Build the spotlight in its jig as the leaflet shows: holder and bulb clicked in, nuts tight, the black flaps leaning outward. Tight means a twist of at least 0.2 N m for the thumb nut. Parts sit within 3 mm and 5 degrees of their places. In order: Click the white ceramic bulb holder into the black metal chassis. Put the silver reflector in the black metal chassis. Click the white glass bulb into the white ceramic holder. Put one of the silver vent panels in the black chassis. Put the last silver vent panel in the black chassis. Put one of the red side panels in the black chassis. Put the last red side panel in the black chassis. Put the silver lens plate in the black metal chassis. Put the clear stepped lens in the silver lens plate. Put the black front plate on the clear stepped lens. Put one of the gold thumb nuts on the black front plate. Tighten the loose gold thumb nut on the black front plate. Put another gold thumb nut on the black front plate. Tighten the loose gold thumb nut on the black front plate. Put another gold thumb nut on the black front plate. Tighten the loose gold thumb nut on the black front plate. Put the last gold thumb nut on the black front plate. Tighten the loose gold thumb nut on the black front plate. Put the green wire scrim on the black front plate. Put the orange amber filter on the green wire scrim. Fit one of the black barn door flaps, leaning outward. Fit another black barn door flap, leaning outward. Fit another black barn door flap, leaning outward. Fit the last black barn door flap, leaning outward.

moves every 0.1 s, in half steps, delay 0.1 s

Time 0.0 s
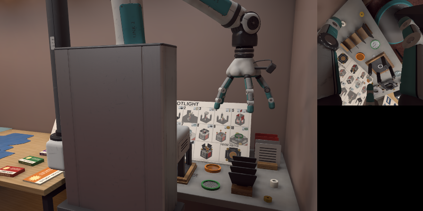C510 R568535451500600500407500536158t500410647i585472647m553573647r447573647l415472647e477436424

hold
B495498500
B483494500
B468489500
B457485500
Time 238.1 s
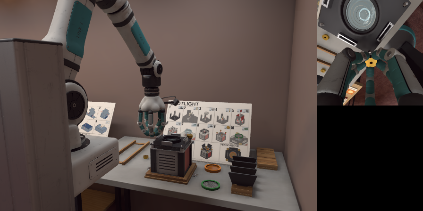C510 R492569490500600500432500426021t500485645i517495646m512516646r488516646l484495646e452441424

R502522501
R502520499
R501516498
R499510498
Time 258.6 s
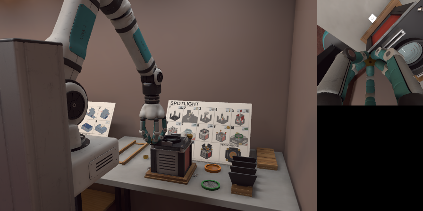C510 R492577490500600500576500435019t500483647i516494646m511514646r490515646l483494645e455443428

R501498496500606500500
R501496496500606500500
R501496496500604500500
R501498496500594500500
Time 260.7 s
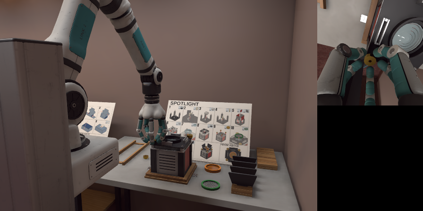C510 R493577490500600500560500420033t500475646i523492647m514520647r486520647l475492646e455442428

R501498498500396500500
R499498498500394500500l501500500
R499498498500394500500
R499498496500396500500
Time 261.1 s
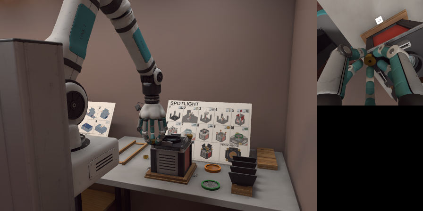C510 R493577490501600500600499495032t500476646i523492647m514519647r486520647l477493646e455442428

R501498496500396500500
R501498498500394500500
R501498498500394500500
R499498498500396500500
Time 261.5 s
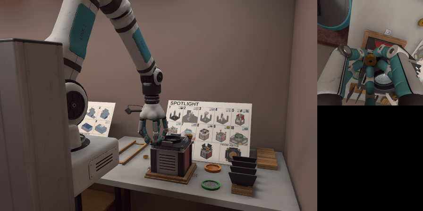C510 R493577490500600501581499559032t500476646i523492647m514519647r486520647l477493646e455442427

R499498498500396500500
R499498498500394500500
R501498498500394500500
R501498498500394500500
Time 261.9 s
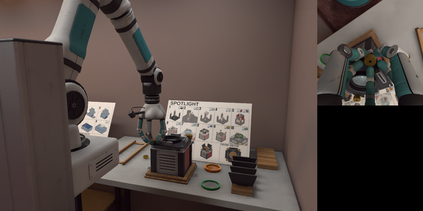C510 R493577490500600501516499599032t500476646i523492647m514519647r486520647l477493646e455442427

R499498498499396498500
R499500498499396498500
R499500498500394500500
R501498498500394500500
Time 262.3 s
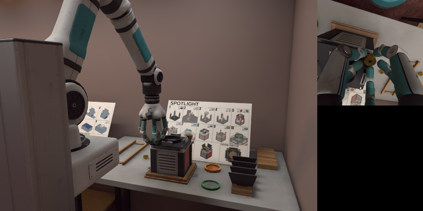C510 R493577490500600500435500576032t500476646i523492647m514519647r486520647l477493646e455443428

R501498498500396500500
R499498496500396500500
R499498496500394500500
R499498498500394500500
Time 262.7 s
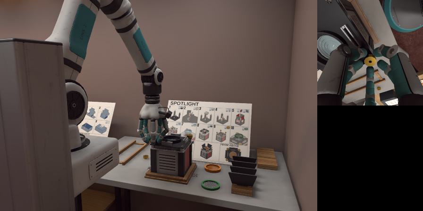C510 R493577490500600500402500518032t500476646i523492647m514519647r486520647l477493646e455443428

R499498498500396500500
R501498498500396500500
R501498498500404500500
R501498498500442500500
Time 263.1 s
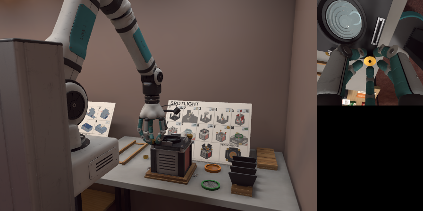C510 R493577490500600499417499444032t500476646i523492647m514519647r486520647l477493646e455443428

R499500498502480499500
hold
R499498496500500500500
hold
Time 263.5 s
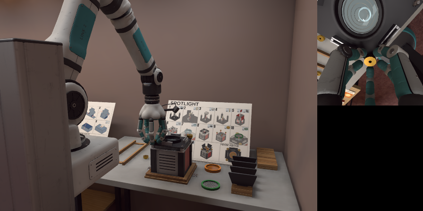C510 R493577490500600500434500424032t500476646i523492647m514519647r486520647l477493646e455443428

hold
Rt500502500i498501500m499498500r502498500l501501500
R501498498500502500500t500505500i495502500m497496500r503495500l504501500
R501498498500504500500i495502500m497496500r503495500
R501498498500506500500t500505500i494502500m497496500r503495500l504501500
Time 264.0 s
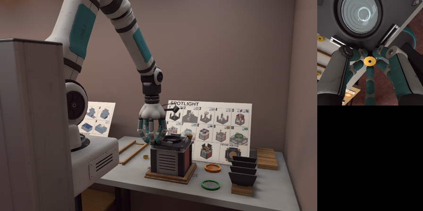C510 R493577490500600499434500425026t500479646i520493647m513517647r488517647l479493647e455443428

R499500498500514500500t500501500i494502500m497496500l505502500
R499500498500528500500i498501499m499499499r502498499l501500500
R499500498502558499500t500508496i488504493m492490493r508489493l511503494
R499500498502588499500t500516491i478508485m486482486r514480485l521506487
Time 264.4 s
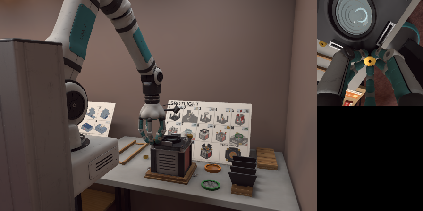C510 R493577490500600500418500443021t500481647i517494647m511515647r489515647l481494647e455443428

R501498498500602500500t500521486i471510478m482476479r518474478l528508480
R501498498500606500500t500520487i472510479m482477480r517475479
R501498498500606500500m483478481l527507481
R501496498500606500500t500519489i473511481l527506482
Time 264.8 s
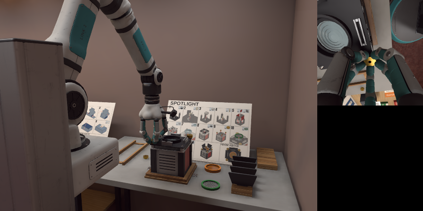C510 R492577490500600500400500506019t500482645i516494646m511514646r490514647l482496646e455443428

R501496498500606500500
R501498498502604499500
R501498498502604499500
R501496498500606500500
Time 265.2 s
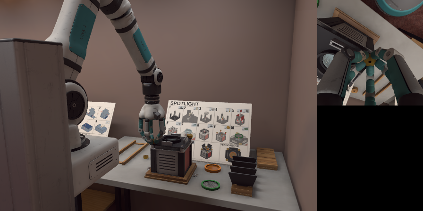C510 R492577490500600500433500574019t500482646i516494646m511514646r490514647l482495646e455443428

R501498498500606500500
R501498498500606500500t500519488i473511480l527505482
R501496498500604500500
R501498498500604500500
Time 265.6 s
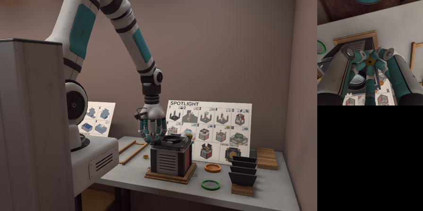C510 R492577490500600500514500599019t500482646i516494646m510514646r490514647l483495646e455443428

R501498496500606500500
R501496496502606499500
R501498496500606500500
R501498496501606502500
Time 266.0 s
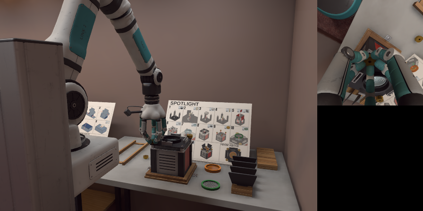C510 R493577490501600500573499568019t500482646i516494646m510514646r490514646l483495646e455443428

R501496496500604500500
R501498496500604500500i473512480r516475480l527504482
R499498496500606500500
R499496496500606500500
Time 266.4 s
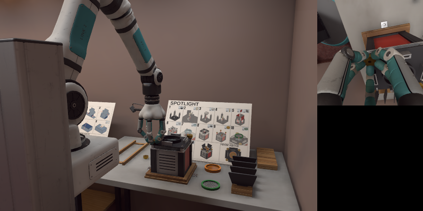C510 R493577490500600500600500497019t500482646i516494646m510514646r490514646l483494646e455443428

R499498496500604500500
R499498496500604500500
R499496496500606500500
R499498496500606500500
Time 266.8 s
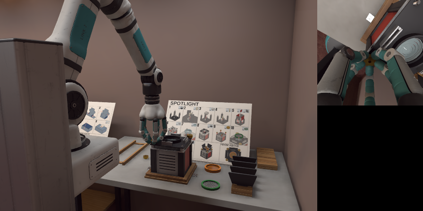C510 R493577490500600500569500428019t500482646i516495646m510514646r489513647l483494646e455443428

R499498496502606499500
R499496496502606499500
R499496498500604500500
R499498498500594500500i473510480r518477480l527507482
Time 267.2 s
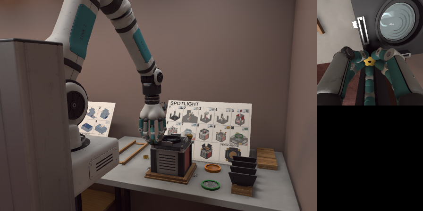C510 R493577490500600500498500400019t500482646i516495646m510514646r489513646l483493646e455443428

R499496498500558500500
hold
R499498498500504500500
hold
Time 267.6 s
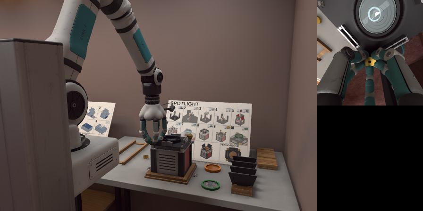C510 R493577490500600500464500407019t500482646i516495646m510514646r489514647l483494646e455443428

hold
R499496498500498500500t500514492i480507487m488484488r514483487l520505488
Rt500504498i494502497m496495497r504495497l506502497
R499498498500496500500t500499500i501500500m500501500r500501500l499500500
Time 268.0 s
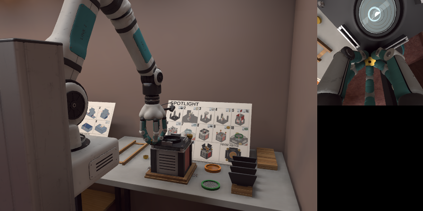C510 R493577490500600500464500407020t500482646i517495646m511514646r489514647l482494646e455443428

R499498498500494500500
R499498498500486500500m501500500r500500499
R499498498500472500500t500500499i500500499r500500499l500500499
R499498498500440500500t500497499i502499499m502502499r498502499l497499499
